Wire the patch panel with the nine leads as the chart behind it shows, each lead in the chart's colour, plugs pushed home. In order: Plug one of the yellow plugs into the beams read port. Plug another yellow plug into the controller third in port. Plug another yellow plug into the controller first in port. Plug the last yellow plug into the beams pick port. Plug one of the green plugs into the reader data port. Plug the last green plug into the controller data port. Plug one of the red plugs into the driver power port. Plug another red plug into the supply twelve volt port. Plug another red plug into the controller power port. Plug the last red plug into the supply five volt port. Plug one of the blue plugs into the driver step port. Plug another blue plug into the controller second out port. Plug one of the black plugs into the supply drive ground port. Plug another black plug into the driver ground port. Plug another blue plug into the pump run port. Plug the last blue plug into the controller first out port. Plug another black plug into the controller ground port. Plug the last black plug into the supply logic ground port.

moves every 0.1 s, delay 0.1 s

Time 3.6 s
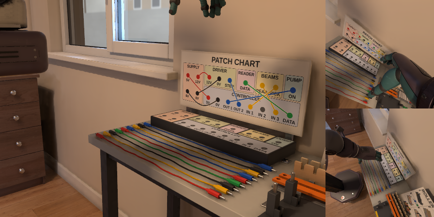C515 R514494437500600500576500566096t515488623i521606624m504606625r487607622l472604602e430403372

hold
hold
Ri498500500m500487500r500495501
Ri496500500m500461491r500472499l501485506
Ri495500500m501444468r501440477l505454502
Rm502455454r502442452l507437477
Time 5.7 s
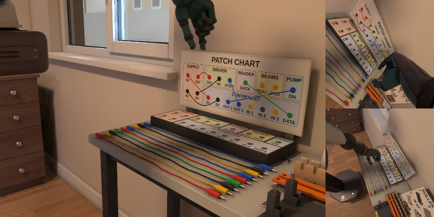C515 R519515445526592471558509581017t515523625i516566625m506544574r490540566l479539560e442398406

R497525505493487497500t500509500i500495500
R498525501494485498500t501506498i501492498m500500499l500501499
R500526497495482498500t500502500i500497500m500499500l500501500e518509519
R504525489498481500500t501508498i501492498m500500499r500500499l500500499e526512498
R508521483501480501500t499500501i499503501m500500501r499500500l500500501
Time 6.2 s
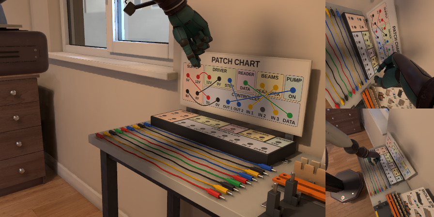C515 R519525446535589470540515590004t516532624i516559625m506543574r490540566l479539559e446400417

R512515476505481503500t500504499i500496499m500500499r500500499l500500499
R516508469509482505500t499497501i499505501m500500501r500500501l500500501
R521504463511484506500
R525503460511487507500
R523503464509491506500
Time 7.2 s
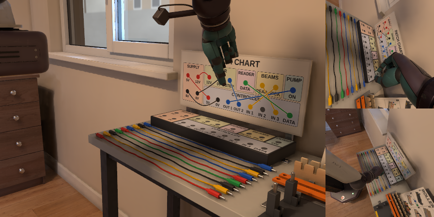C515 R532532428532595498507500600005t515533624i515561625m506544574r490540566l479539560e465411404

hold
hold
hold
R498498499
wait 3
R500500495503498493500e499501484
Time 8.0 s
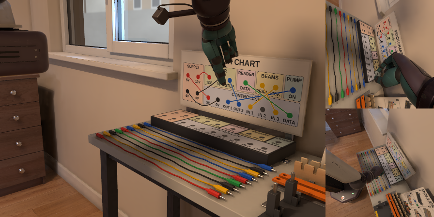C515 R531531428532595498507500600005t515533624i515561625m506544574r490540566l479539560e465411404

R502501490506497487500e500504472
R503507485508497482500
R504514485509498480500
R504522486510499480500
R505527487510501479500
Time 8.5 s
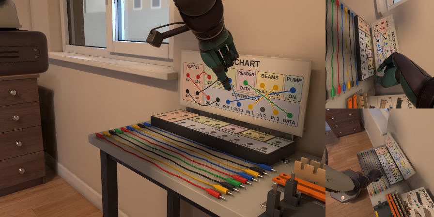C515 R534534424551586508502489599005t515533624i515561625m506544574r490540566l479539560e466414393

R506531488510505480500
R506534490509508480500
R507537492508512483500
R507539495507516486500
R508537498505519491500
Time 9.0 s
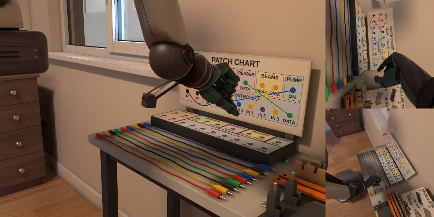C515 R538550419575565511510472596005t515533624i515561625m506544574r490540566l479539560e478438372

R508535501502521495500
R508531502499522499500e517536501
R509527504497523502500
R509523505496522504500
R509521506494521506500
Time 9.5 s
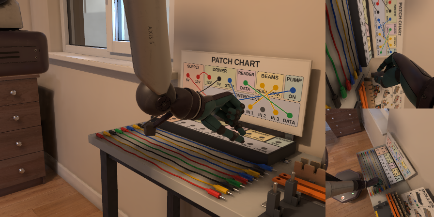C515 R543564419576563485540472587005t515533624i515561625m506544574r490540566l479539560e486454373

R510519505493521507500
R510517505491520508500
R511516505490519509500
R511517505490518510500
R510520504491515509500e511507535
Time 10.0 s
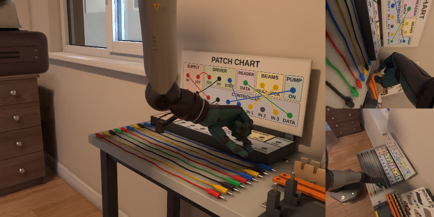C515 R547572419561567458565488575005t515533624i515561625m506544574r490540566l479539560e492456386

R508521503493512508500
R505515502495507505500
hold
R500500501499501500500
hold
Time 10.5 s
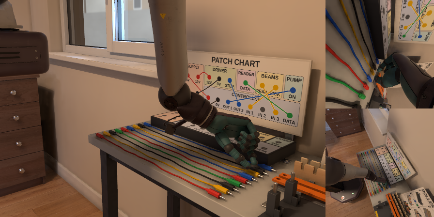C515 R549579420548568445575500566005t515533624i515561625m506544574r490540566l479539560e495459397

R499499500
R499500500
R499506500
R500511499500499500500
R500514499
R499513500
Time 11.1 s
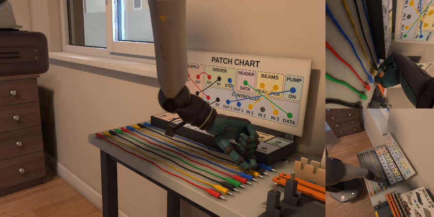C515 R549582419548568445575500566005t515533624i515561625m506544574r490540566l479539560e496462398

R499509500
hold
hold
hold
Rt500505500i500497500
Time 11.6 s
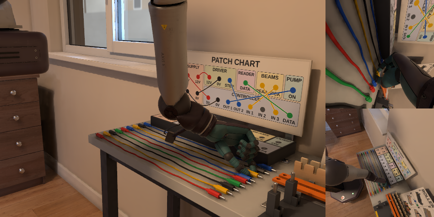C515 R549585420549568445575500566005t515533624i515561625m506544574r490540566l479539560e497465398

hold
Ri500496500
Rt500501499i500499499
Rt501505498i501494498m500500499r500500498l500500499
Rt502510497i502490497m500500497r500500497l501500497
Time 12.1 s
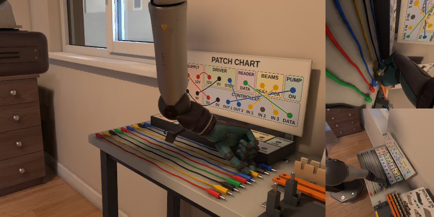C515 R550585420549568445575500566001t514536624i516560625m506544574r490540566l479539560e497465398

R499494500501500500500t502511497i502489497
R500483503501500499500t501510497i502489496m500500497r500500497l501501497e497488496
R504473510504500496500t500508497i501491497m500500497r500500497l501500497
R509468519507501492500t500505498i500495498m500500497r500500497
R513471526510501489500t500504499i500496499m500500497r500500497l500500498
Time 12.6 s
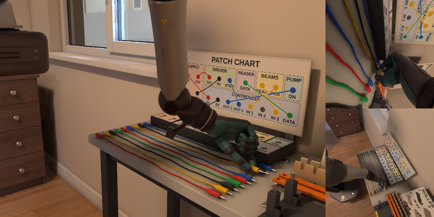C515 R550580421550568446575497566000t515537624i516558625m506544570r490540562l479540556e496461397

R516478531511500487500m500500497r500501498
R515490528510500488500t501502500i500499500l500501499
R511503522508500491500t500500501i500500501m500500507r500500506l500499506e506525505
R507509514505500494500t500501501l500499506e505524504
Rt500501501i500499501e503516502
